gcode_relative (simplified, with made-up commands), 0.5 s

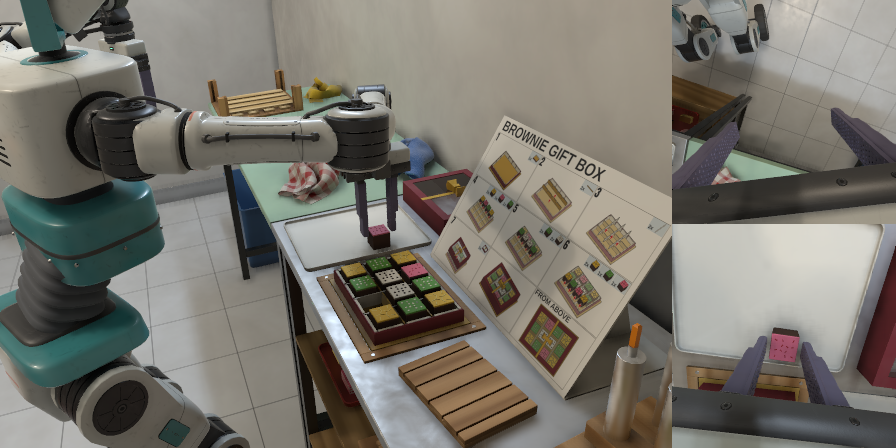R 494 -294 46, 0 0 -100, 87 -49 0, 47. L 330 290 237, 0 0 -100, 0 100 0, 128. Base. Camera -307 -999 620, 62 64 -47, 69 -72 -8

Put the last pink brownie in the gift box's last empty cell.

T1 G91 G1 X-0.1 Y0.0 Z-3.9 A0.0 B0.0 C0.0 S37.9
